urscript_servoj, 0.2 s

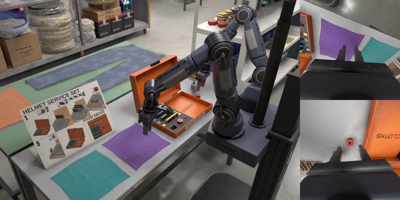R joints -16 34 -12 117 -28 29 24, 422 -169 82, 10 1 -100, -10 99 0, 54. L joints 12 4 -35 110 -11 47 -27, 300 483 181, 10 3 -99, -24 97 0, 25. Torso joints 549. Base. Camera -356 1205 976, 56 -63 -54, -75 -66 0
servoj([-0.2838, 0.5879, -0.2155, 2.0421, -0.4943, 0.5080, 0.4218]) # right
rq_move(129) # right
servoj([0.2079, 0.0749, -0.6057, 1.9254, -0.1946, 0.8205, -0.4660]) # left
rq_move(197) # left
set_torso([0.549])
set_base([0.000, 0.000, 0.0000])

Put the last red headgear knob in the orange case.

servoj([-0.2760, 0.6347, -0.2239, 2.0317, -0.5018, 0.4701, 0.4287]) # right
rq_move(136) # right
servoj([0.2077, 0.0757, -0.6055, 1.9247, -0.1945, 0.8208, -0.4658]) # left
set_base([0.000, 0.000, 0.0001])
